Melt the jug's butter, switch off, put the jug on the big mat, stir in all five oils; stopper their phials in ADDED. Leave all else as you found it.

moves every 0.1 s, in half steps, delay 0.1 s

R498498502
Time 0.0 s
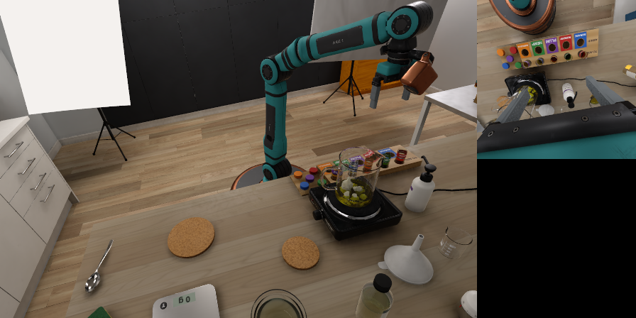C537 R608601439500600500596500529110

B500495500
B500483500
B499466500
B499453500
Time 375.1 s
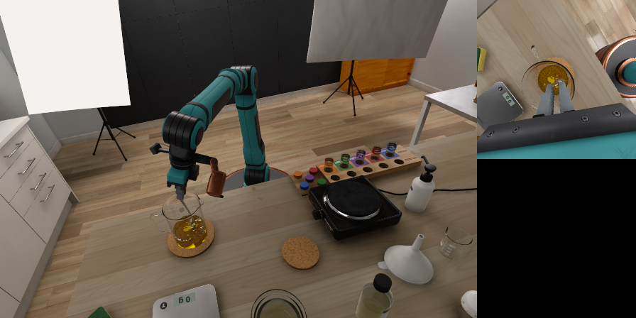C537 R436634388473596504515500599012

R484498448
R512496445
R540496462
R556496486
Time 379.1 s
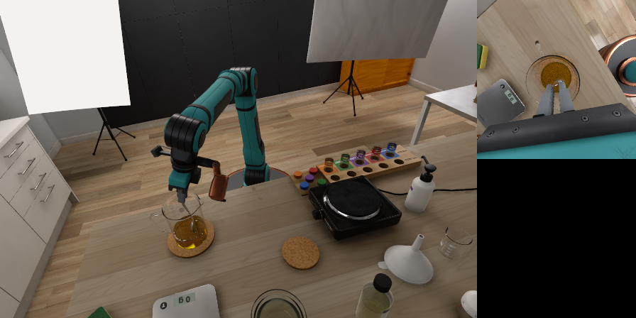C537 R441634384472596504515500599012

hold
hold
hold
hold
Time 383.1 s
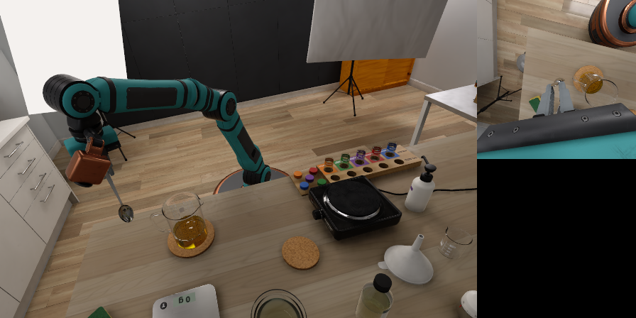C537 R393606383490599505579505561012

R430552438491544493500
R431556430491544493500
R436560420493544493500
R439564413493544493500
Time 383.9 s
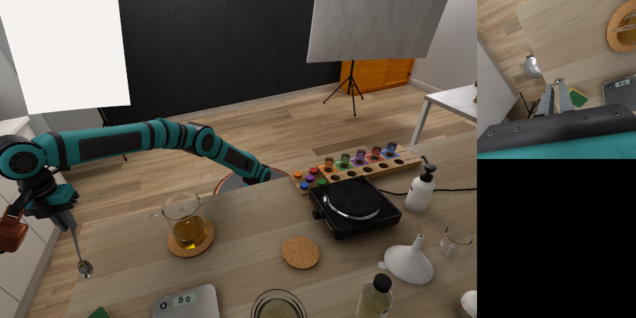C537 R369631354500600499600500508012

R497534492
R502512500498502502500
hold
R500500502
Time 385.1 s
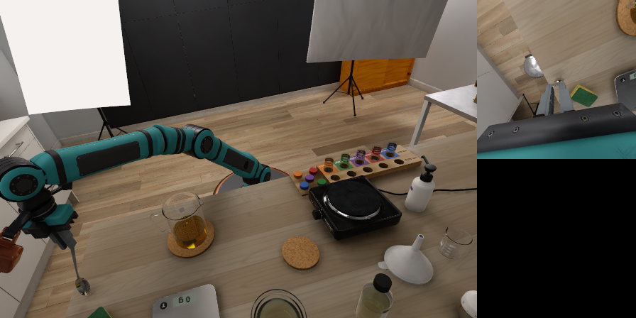C537 R368638352500600497600500504012

R501508512496500500500
R502520520490500499500
R502530532484500498500
R502534538480500500500
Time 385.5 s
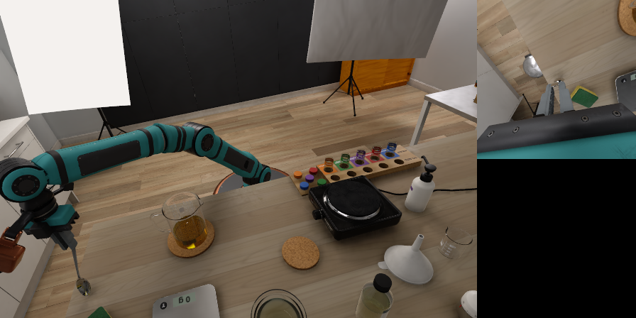C537 R368640353500600496600500504012

R501538544478500500500
R498538550478500500500
R500538554476500499500
R500540554474500499500
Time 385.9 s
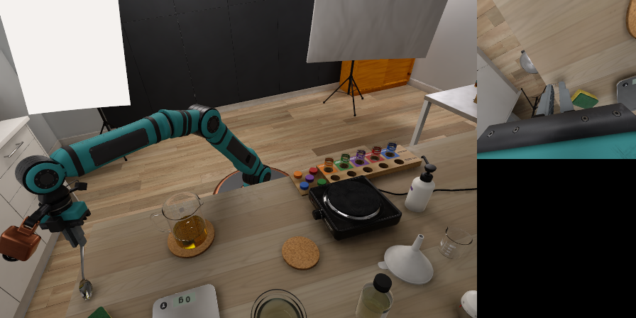C537 R367648361501598482600500504012

R500546556468500498500
R500552556464500498500
R498558554462502500500
R499562546460502500500
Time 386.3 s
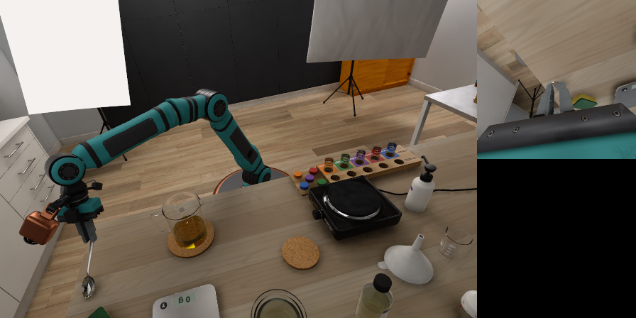C537 R367657370502593463600500505012

R500566538462500500500
R500566532464500498500
R501562524470500499500
R500554520476500499500
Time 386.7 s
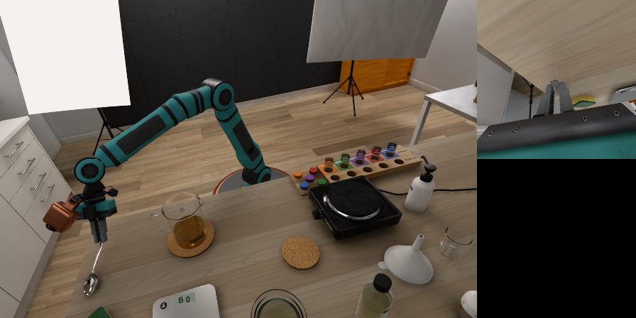C537 R367668376502582443600500504012

R501542512
R501530508494500499500
R502516504
R502506504
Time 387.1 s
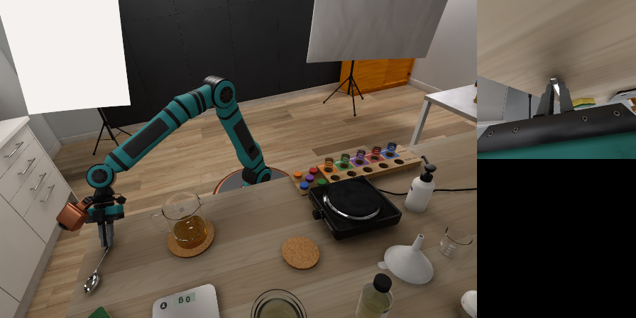C537 R367676378503577436600500504012

hold
hold
hold
R502496502500500500524
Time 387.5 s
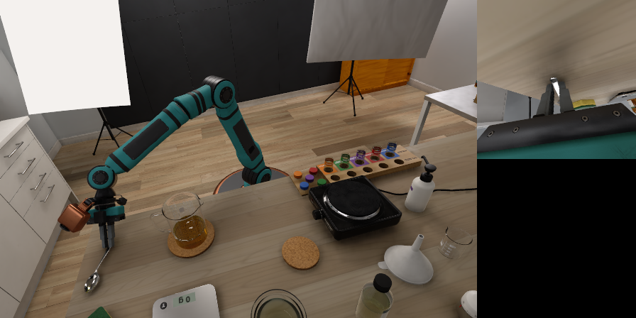C537 R367677378503577436600500504012

hold
hold
hold
R502486502
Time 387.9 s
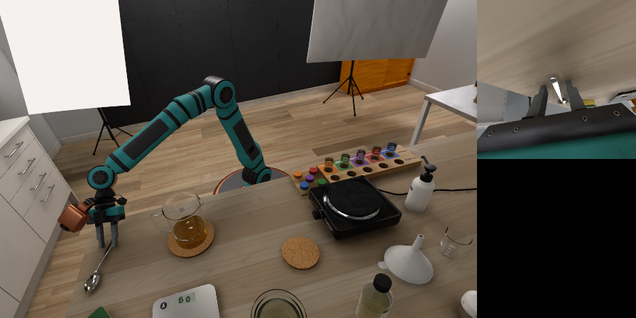C537 R367677378503577436600500504036

R502466502
R520452516500504498509
R552454540504512496500
R585468564509520493500
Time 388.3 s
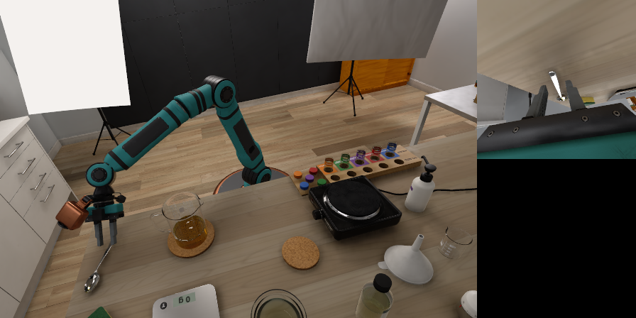C537 R369672379503577436600499503045

R604480576511526491500
R612492581513528491500
R613496583513528491500
R613496583513528491500
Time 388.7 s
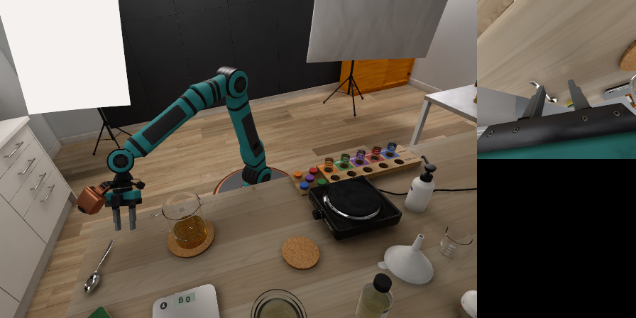C537 R386669392497581441599495487045

R616496581513526489500
R616496579513526489500
R618496576513526489500
R621494572513528489500
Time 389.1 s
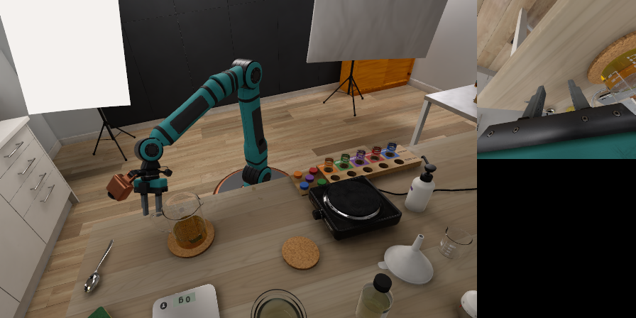C537 R406669406493585448595490471045

R625494566515528490500
R626494562515528490500
R628496559515528490500
R629496553513530489500
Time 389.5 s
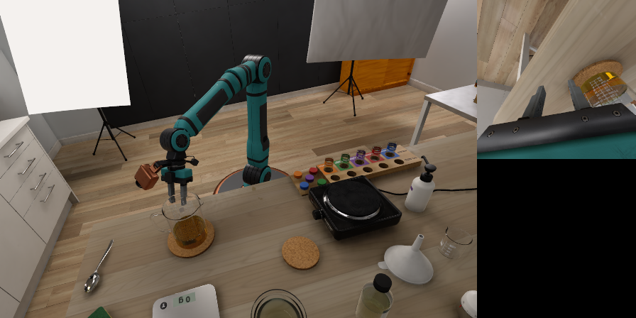C537 R428668417490590457588488454045

R631496549513530489500
R634494543513528489500
R636494539513528489500
R637494533513528489500
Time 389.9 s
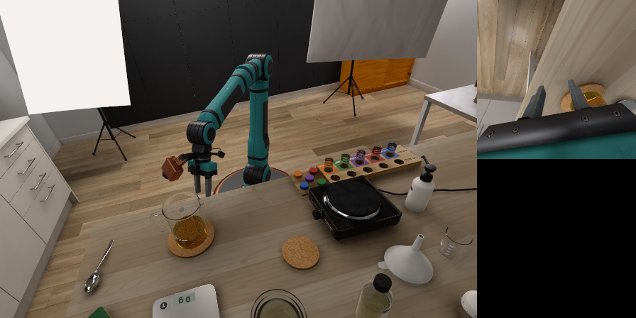C537 R451668425488593467577488438045

R638496528513528487500
R638494522513528487500
R639496518513528487500
R640494512513528487500
